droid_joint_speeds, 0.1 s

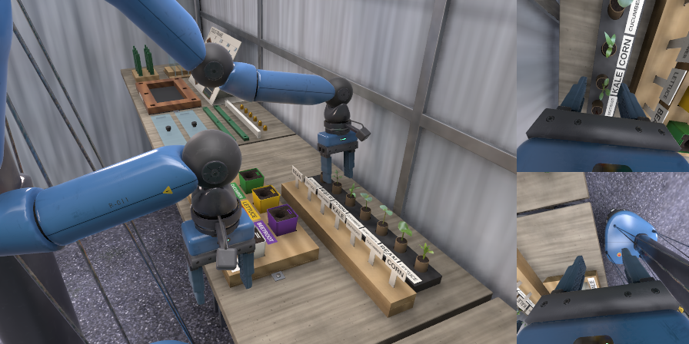R joints 2 -28 134 0 -106 -102, 259 -222 1002, 0 0 -100, -98 -17 0, 67. L joints -1 34 46 10 -79 99, 629 166 924, 3 -17 -99, -99 -17 0, 57. Torso joints 845. Base. Camera 218 -656 1457, 20 84 -50, 97 -23 -1

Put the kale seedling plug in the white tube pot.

[0.00, -0.01, 0.01, 0.00, 0.00, 0.00, 0.29, 0.00, 0.14, -0.48, 0.02, 0.32, -0.06, 0.63, 0.000, 0.000, 0.000, 0.00]
